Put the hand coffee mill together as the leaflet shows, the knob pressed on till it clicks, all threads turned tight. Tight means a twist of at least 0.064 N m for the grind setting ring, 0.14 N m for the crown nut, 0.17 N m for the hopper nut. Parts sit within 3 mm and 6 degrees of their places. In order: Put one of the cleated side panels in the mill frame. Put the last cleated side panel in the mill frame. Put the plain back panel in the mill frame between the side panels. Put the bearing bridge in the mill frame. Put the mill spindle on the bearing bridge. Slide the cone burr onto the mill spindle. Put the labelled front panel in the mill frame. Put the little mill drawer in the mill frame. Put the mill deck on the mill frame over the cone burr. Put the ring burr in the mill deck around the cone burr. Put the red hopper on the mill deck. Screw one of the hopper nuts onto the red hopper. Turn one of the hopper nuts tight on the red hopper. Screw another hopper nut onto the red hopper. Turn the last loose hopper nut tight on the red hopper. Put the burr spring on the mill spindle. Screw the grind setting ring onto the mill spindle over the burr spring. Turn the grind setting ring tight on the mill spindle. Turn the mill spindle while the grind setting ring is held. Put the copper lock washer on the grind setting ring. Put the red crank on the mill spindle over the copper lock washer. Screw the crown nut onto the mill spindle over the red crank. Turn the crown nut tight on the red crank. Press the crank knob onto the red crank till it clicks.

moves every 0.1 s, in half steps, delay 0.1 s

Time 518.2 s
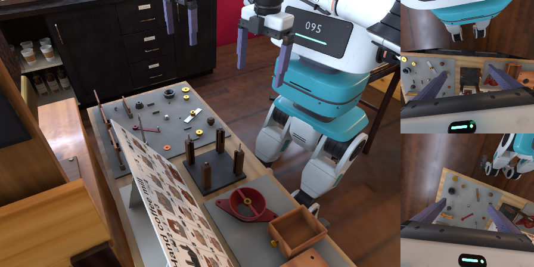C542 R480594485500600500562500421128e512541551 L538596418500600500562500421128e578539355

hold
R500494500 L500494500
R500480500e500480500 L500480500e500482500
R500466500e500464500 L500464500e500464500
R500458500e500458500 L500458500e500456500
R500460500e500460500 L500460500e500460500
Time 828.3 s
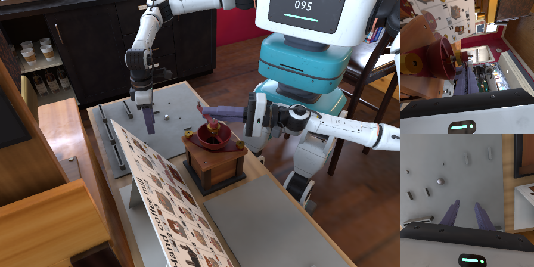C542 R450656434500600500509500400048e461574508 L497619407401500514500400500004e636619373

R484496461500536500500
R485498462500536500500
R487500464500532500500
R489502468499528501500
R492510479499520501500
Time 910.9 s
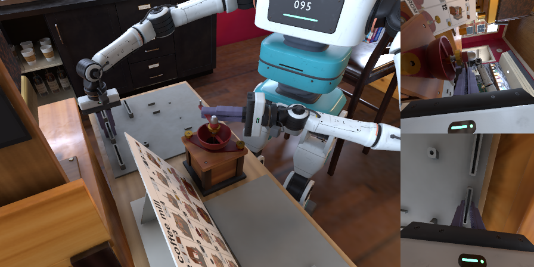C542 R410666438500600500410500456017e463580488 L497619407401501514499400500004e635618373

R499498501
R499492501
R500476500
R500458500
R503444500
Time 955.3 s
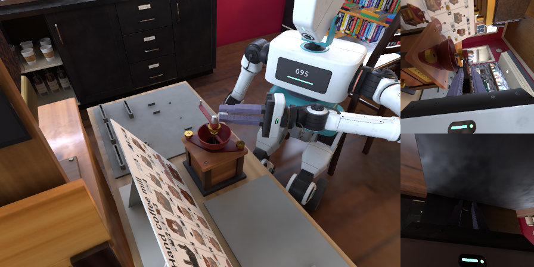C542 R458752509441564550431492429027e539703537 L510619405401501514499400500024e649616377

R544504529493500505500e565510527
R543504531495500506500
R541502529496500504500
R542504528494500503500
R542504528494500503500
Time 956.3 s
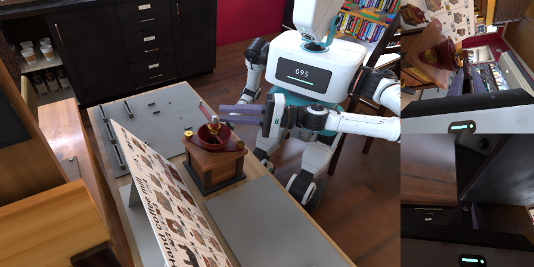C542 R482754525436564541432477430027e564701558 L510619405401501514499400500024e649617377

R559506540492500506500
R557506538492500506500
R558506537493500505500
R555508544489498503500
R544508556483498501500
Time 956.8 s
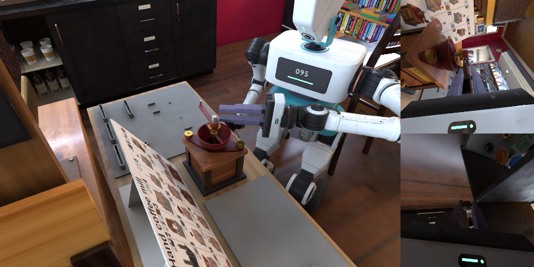C542 R498755535432564536434469432027e578691572 L510619405401501514499400500024e649617377

R536508565480498498500
R534510566479498497500
R530508557481498497500e507422561
R520504537486500498500e495446541
R511502524493500499500e483464531
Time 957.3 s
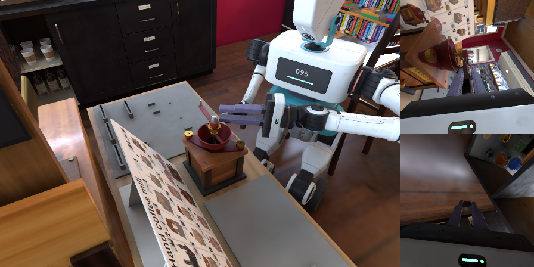C542 R508758551433571522434458437027e584670590 L510619405401501514499400500024e649617377

R508504518496500499500e452472532
R511504518494500497500e421466539
R513508509491500498500e376466539
R515508508491500498500e328468525
R510502533493500499500e328458508
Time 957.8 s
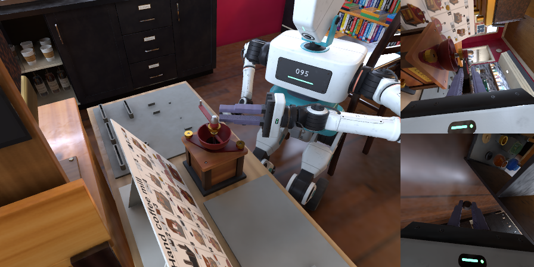C542 R511759555434573517434454440027e566661599 L510619405401501514499400500024e649616377

R518502557489500498500e351446494
R530506568483500495500e375446483
R534508569478500494500e407460478
R528506558481500494500e445474483
R516502530e476488491
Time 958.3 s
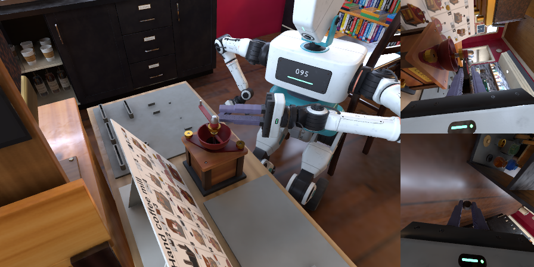C542 R518760571437577505433448447027e529648598 L510619405401501514499400500024e649616377

hold
R500500500500502500500
hold
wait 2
R500498500
R500494500
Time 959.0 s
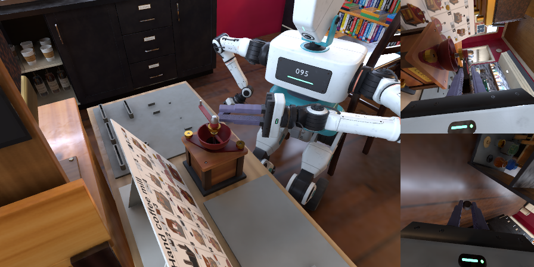C542 R519760573438578503432448449027e525646596 L510619405401501514499400500024e649617377

R499490499e501490501 Le499502499
R500488500e504486501 L500502500e500502497
R501486501e503484500 Le500500497
R500482500e500482500 Le500500497
R499478499e500478500 Le499500499
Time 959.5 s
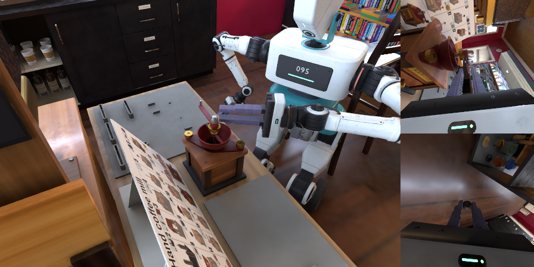C542 R519757574438578503432448449027e526644596 L510619405401501514499400500024e649617376

R500476500e500476500 Le499500499
R500472500e500472500 Le499500499
R500470500e500470500 Le499502499
R500468500e501468501 Le500502500
R500466500e500466500 Le500500500
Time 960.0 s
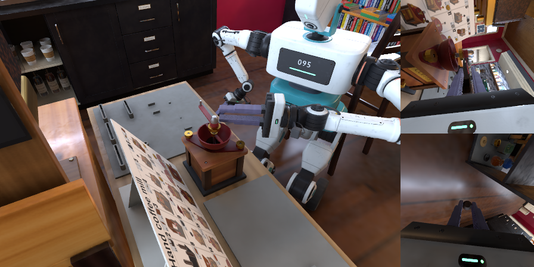C542 R519750573438578503432448449027e525636596 L510619405401501514499400500024e649616376

R500462500e500462500 Le500500500
R500462500e500462500 Le500500503
R500460500e500460500 Le500502503
R500458500e500458500 Le502502504
R500458500e500458500 Le500500506
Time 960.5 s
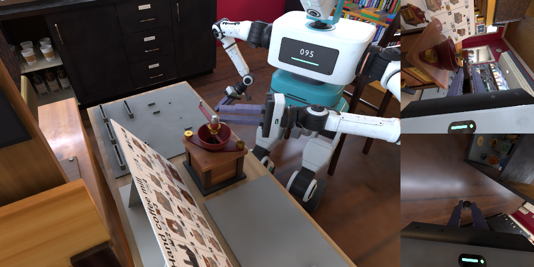C542 R519739573438578503432448449027e525626596 L510619405401501514499400500024e649616376

R500456500e499458499 Le502500507
R500456500e499456499 Le503500508
R500456500e500456500 Le502500510
R500456500e500456500 Le503500511
R500454500e500456500 Le502500513
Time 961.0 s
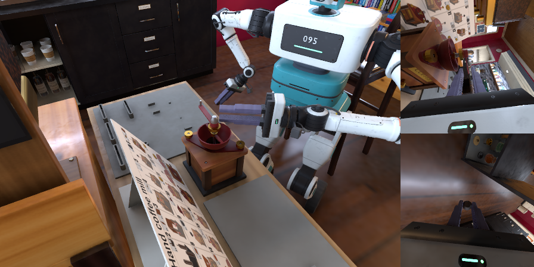C542 R519727573438578503432448449027e525614596 L510619405401501514499400500024e650616378

R500454500e497456500 Le504500514
R500458500e499458499 Le502500515
R500460500e501458501 Le504500517
R500458500e501458501 Le502500518
R500458500e500460500 Le502500518
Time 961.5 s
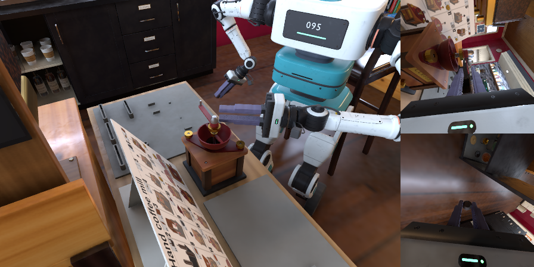C542 R519715573438578503432448449027e525602596 L510619405401501514499400500024e650616382

R500462500e500462500 Le502498518
R500464500e501464501 Le502498521
R500466500e503464500 Le504498522
R500466500e504464501 Le503498524
R500468500e506466503 Le503496524
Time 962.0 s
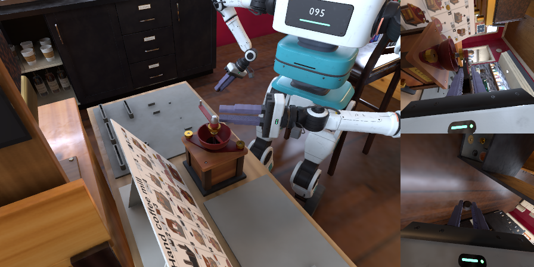C542 R519704573438578503432448449027e525591596 L510619405401501514499400500024e651615388

R500472500e504470501 L500498500e501496523
R500474500e503474500 Le501496520
R500476500e500476500 Le499496516
R500480500e500480500 Le499496513
R500482500e500484500 Le501496511
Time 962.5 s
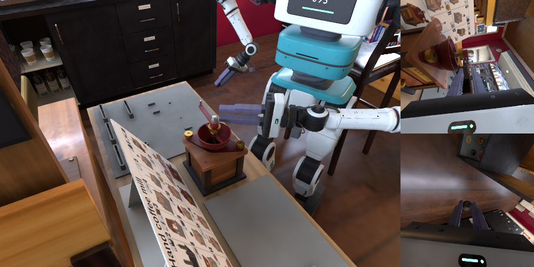C542 R519696573438578503432448449027e526583597 L510619405401501514499400500024e651614394

R500486500e500486500
R500490500e500490500
R500492500
hold
hold
